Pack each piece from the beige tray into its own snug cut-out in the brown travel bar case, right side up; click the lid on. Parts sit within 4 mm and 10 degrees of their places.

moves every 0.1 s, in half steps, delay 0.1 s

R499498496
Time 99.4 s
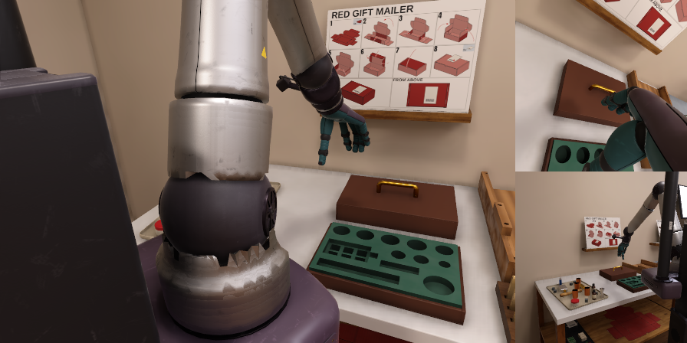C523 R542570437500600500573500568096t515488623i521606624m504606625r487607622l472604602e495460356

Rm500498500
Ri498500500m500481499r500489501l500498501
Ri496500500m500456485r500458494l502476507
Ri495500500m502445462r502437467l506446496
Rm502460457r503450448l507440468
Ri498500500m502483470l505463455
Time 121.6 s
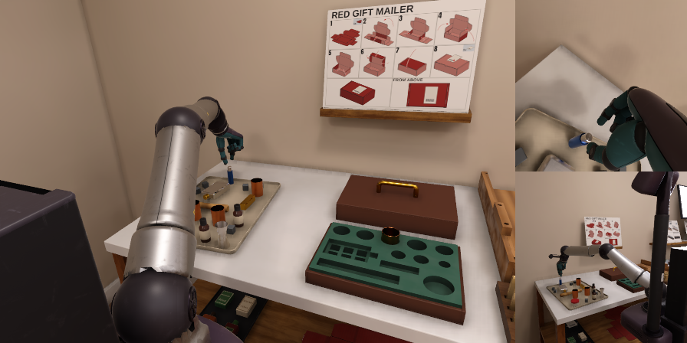C523 R466606534500600500544500590016t515525624i515569625m506543574r490540566l479539560e457545418

R501532496
R500530498
R500526498t500505500i500495500
R502520498
R501514496t500505500i500495500
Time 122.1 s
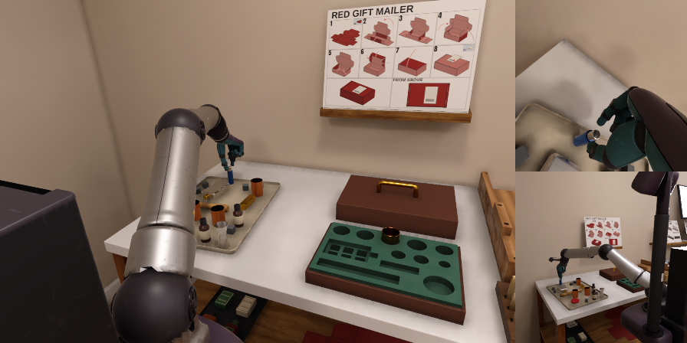C523 R466612534500600500544500590011t515528625i515565626m506543574r490540566l479539560e456547419

Rt500505500i501495500
Rt500504500i501495500
Rt500505500i501494500
Rt500505500i500494500
Rt500503499i500496499
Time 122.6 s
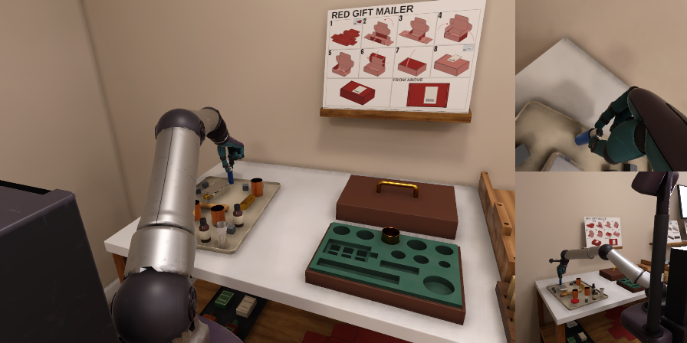C523 R466613533500600500544500590003t515533625i516560626m506543574r490540566l479539560e456546419

Rt501508497i501493497m500500498r500500498l500500498
Rt501512495i502489495m500500497r500500497
Rt501512496m500500497r500500497l501500497
R502492498i502488496m500500497r500500497
R502480498m500500497r500500497l501500498
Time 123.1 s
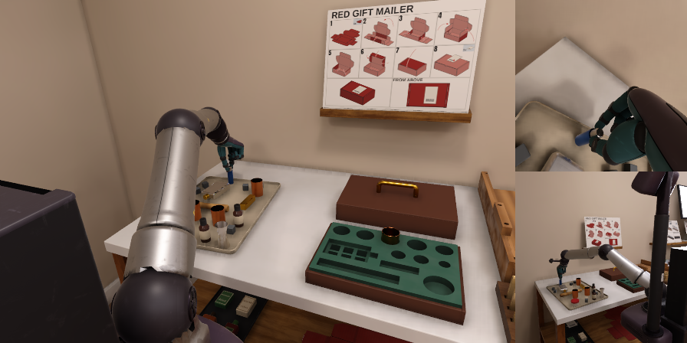C523 R466613533500600500544500590002t515534624i516559625m506543571r490540562l479539557e456547419

R502458498m500500497r500500497l500500498
R505432493
R515412483t501512497m500500497r500500497l500500498
R529400463
R549404441m500500497r500501498l500501498
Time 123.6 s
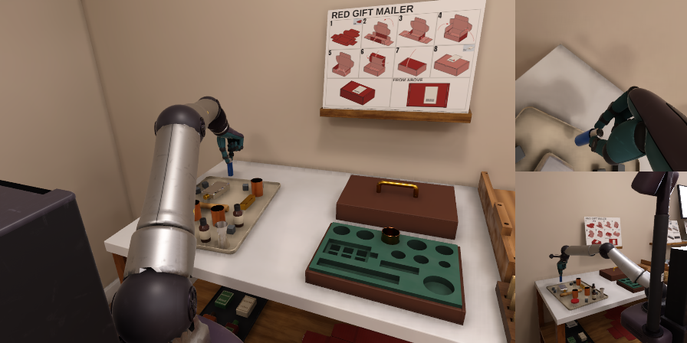C523 R468600532500600501544500590002t515534624i516559625m507544566r491540558l479540553e457542416

R569420420
R585442405m500501498r499501499l500501498
R593462395e547412411
R597478388m500501498r500501499l500501499
R599488386
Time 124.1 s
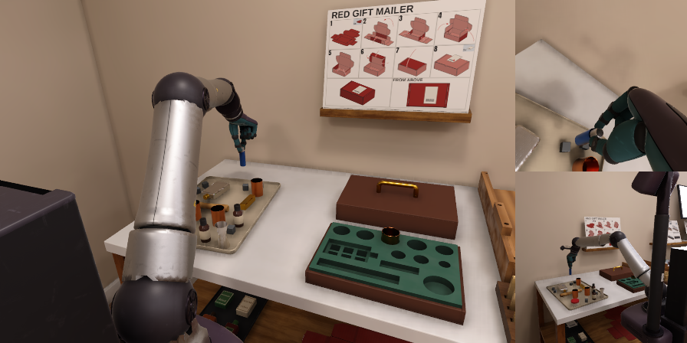C523 R484589514500600501544499590002t515534624i516559625m507545563r490541557l478541551e465524400

R599492386
R597494388r499501499
R597496388
R597496388
R597496388
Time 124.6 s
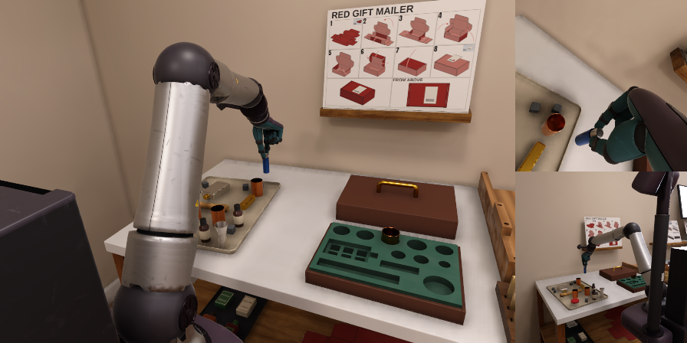C523 R503588492500600501544499590002t515534624i516559625m507545563r490542556l478542551e472513383

R599496388
R599496388
R599496386
R597496388
R599494388
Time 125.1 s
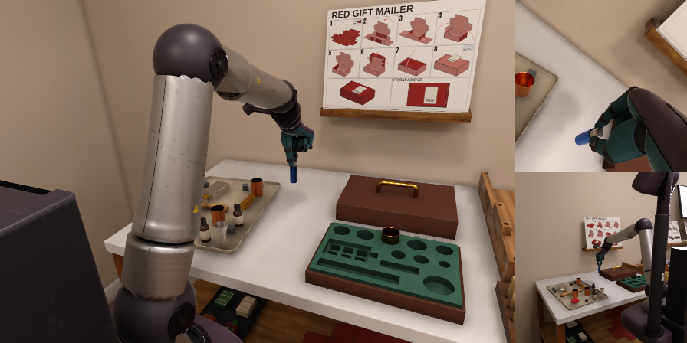C523 R523588470500600501544499590002t515534624i516559625m507545563r490542556l478542551e476508368

R597496388
R599496388
R597496388
R597496388
R597496388
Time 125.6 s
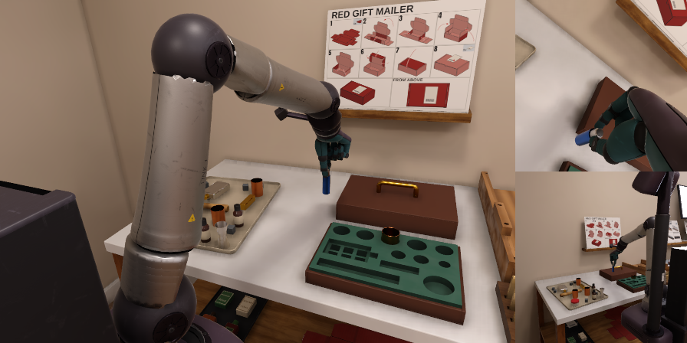C523 R543587448500600500544500590002t515534624i516559625m507545563r490542556l478542551e480506358

R597496388
R597496388
R599496388
R597496388
R597496388
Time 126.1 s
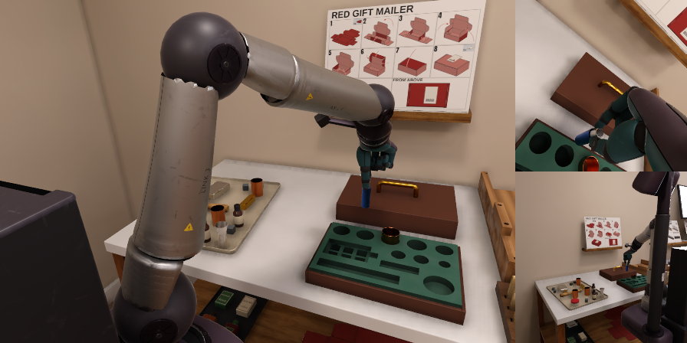C523 R563587426500600500544500590002t515534624i516559625m507545563r490542556l478542551e485507352

R597498388
R597502388
R596510390
R592520393
R581536406
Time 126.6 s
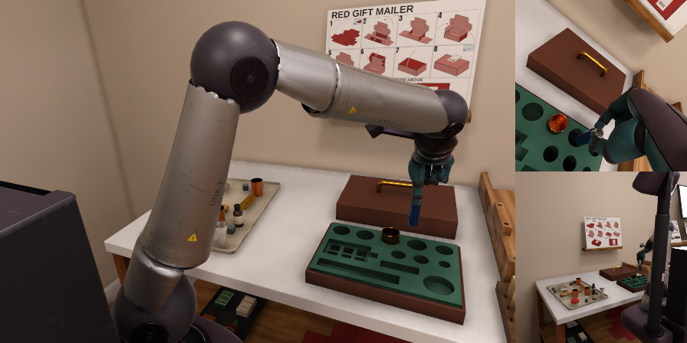C523 R582588405499600500544500590002t515534624i516559625m507545563r490542556l478542551e495511347

R562552426
R541558451
R521554473
R506542489
R499530496
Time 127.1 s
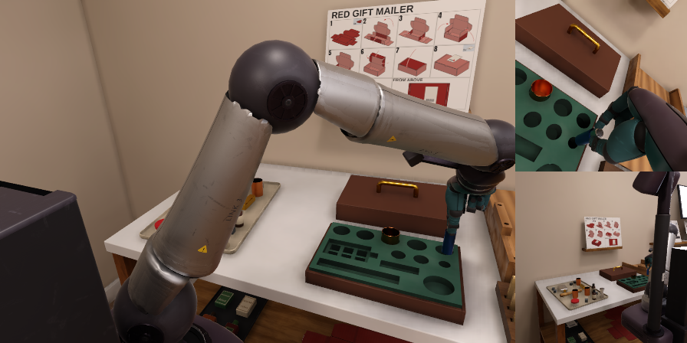C523 R591598395499600500544500590002t515534624i516559625m507545563r490542556l478542551e503516343

R498518498
Rt502512496i501489496r500501500
hold
hold
hold
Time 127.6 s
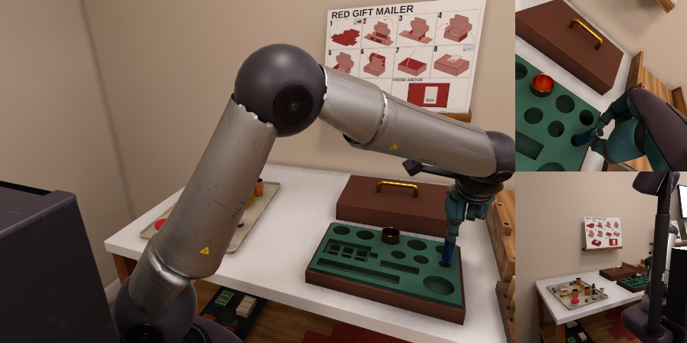C523 R591601394500600500544500590002t516534624i516559625m507545563r490543556l478542551e504516343

hold
hold
R496498501
R494498501
hold
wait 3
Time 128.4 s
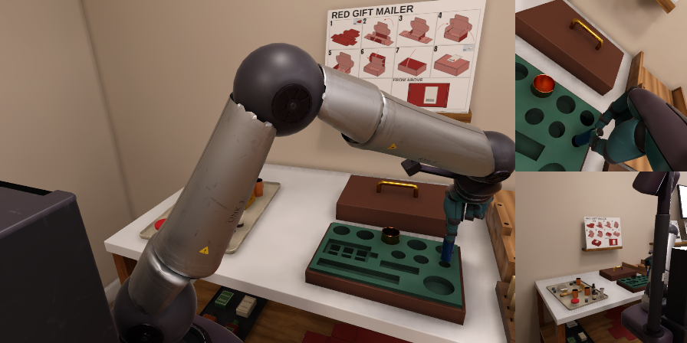C523 R591601395500600500544500590002t516534624i516559625m507545563r490543556l478542551e504516343

R498502498
R498508498
R498512500
R498516500
R498516500
R498516498
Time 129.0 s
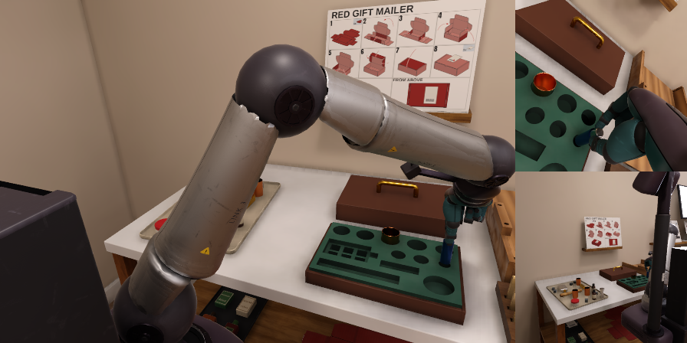C523 R591603395500600500544500590002t516534624i516559625m507545563r490543556l478542551e505516343

hold
hold
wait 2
R498508500
R498518500
R498528500
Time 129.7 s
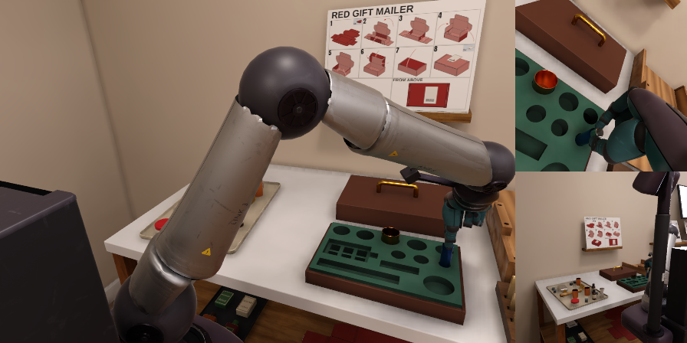C523 R591605395500600500544500590002t516534624i516559625m507545563r490543556l478542551e506517343

R498530498
R498526498
R498520498
R498514500
Rt501508497i502491497
